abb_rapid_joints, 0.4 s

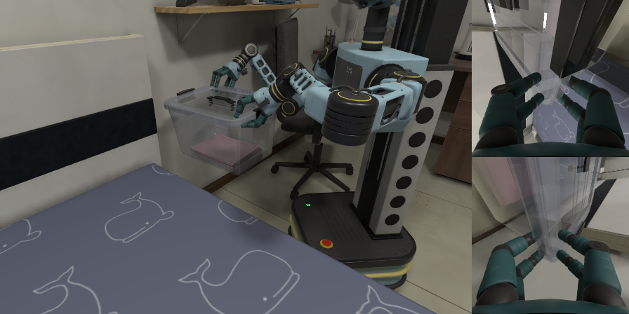R joints 23 23 28 110 55 -101 -32, 533 -362 483, 68 41 -60, 51 31 80, 23, tips 18 -21 130, 19 19 130, -19 17 130, -19 -18 131. L joints 92 46 -89 137 47 -72 70, 456 32 486, 68 -34 -65, -57 32 -76, 27, tips 18 22 130, 19 -21 131, -19 -18 130, -19 19 131. Torso joints 378. Camera 546 945 833, -6 -88 -47, -100 7 0
T_ROB_R: MoveAbsJ [22.8,23.4,28.0,110.4,55.4,-100.6,-32.4], vmax, fine, tool0;
T_ROB_R: g_MoveTo 23.1;
T_ROB_R: Set_thumb [18.3,-20.5,129.8];
T_ROB_R: Set_index [18.6,18.8,130.2];
T_ROB_R: Set_middle [-18.6,17.3,129.8];
T_ROB_R: Set_ring [-18.6,-17.9,130.8];
T_ROB_L: MoveAbsJ [92.4,45.6,-88.7,136.8,47.1,-71.6,70.5], vmax, fine, tool0;
T_ROB_L: g_MoveTo 26.7;
T_ROB_L: Set_thumb [18.2,22.2,129.5];
T_ROB_L: Set_index [18.6,-20.8,130.7];
T_ROB_L: Set_middle [-18.6,-17.6,129.7];
T_ROB_L: Set_ring [-18.6,19.0,131.2];
Set_torso [377.7];

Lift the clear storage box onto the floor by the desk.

T_ROB_R: MoveAbsJ [16.4,34.5,38.7,98.2,68.0,-99.2,-45.4], vmax, fine, tool0;
T_ROB_R: g_MoveTo 8.5;
T_ROB_R: Set_thumb [18.6,2.2,120.8];
T_ROB_R: Set_index [18.6,-12.4,114.9];
T_ROB_R: Set_middle [-18.6,-9.8,116.7];
T_ROB_R: Set_ring [-18.6,17.9,107.8];
T_ROB_L: MoveAbsJ [91.2,17.4,-92.2,129.0,39.8,-87.0,87.1], vmax, fine, tool0;
T_ROB_L: g_MoveTo 12.1;
T_ROB_L: Set_thumb [18.4,1.7,122.1];
T_ROB_L: Set_index [18.6,16.5,109.1];
T_ROB_L: Set_middle [-18.6,6.1,119.2];
T_ROB_L: Set_ring [-18.6,-17.2,109.0];
